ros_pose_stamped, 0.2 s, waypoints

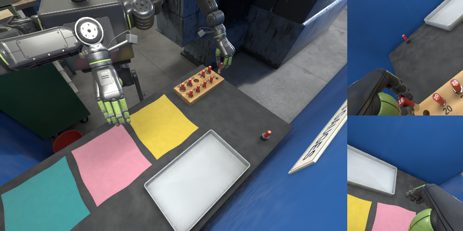R 423 45 274, 0 0 -100, 100 0 0, 96, tips 15 -12 123, 21 106 124, 4 106 125, -13 107 122, -28 104 102. L 203 565 121, 5 1 -100, -96 -27 -5, 8, tips 15 -34 124, 23 -56 125, 6 -58 125, -10 -43 56, -22 -42 51. Base. Camera 790 97 705, -53 18 -83, 34 94 -1
right_pose: {position: {x: 0.4225, y: 0.0448, z: 0.2736}, orientation: {x: -0.707, y: -0.707, z: 0.001, w: 0.000}}
right_gripper: {position: 0.0960}
right_thumb: {thumb_x: 0.0149, thumb_y: -0.0120, thumb_z: 0.1231}
right_index: {index_x: 0.0211, index_y: 0.1056, index_z: 0.1242}
right_middle: {middle_x: 0.0039, middle_y: 0.1063, middle_z: 0.1253}
right_ring: {ring_x: -0.0125, ring_y: 0.1067, ring_z: 0.1216}
right_little: {little_x: -0.0281, little_y: 0.1044, little_z: 0.1022}
left_pose: {position: {x: 0.2027, y: 0.5651, z: 0.1212}, orientation: {x: -0.796, y: 0.605, z: -0.016, w: 0.017}}
left_gripper: {position: 0.0081}
left_thumb: {thumb_x: 0.0148, thumb_y: -0.0338, thumb_z: 0.1241}
left_index: {index_x: 0.0232, index_y: -0.0559, index_z: 0.1250}
left_middle: {middle_x: 0.0058, middle_y: -0.0579, middle_z: 0.1255}
left_ring: {ring_x: -0.0104, ring_y: -0.0433, ring_z: 0.0557}
left_little: {little_x: -0.0221, little_y: -0.0422, little_z: 0.0510}
base: {forward: 0.0000, left: 0.0000, turn_left: 0.000}

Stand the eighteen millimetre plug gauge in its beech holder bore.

right_pose: {position: {x: 0.4232, y: 0.0455, z: 0.2735}, orientation: {x: -0.707, y: -0.707, z: 0.002, w: 0.000}}
left_pose: {position: {x: 0.1991, y: 0.5656, z: 0.0980}, orientation: {x: -0.796, y: 0.605, z: -0.014, w: 0.016}}
left_gripper: {position: 0.0000}
left_thumb: {thumb_x: 0.0154, thumb_y: -0.0521, thumb_z: 0.1179}
left_index: {index_x: 0.0223, index_y: -0.0481, index_z: 0.1212}
left_middle: {middle_x: 0.0059, middle_y: -0.0477, middle_z: 0.1204}
left_ring: {ring_x: -0.0106, ring_y: -0.0436, ring_z: 0.0554}
left_little: {little_x: -0.0214, little_y: -0.0413, little_z: 0.0507}
base: {forward: 0.0000, left: 0.0001, turn_left: 0.000}
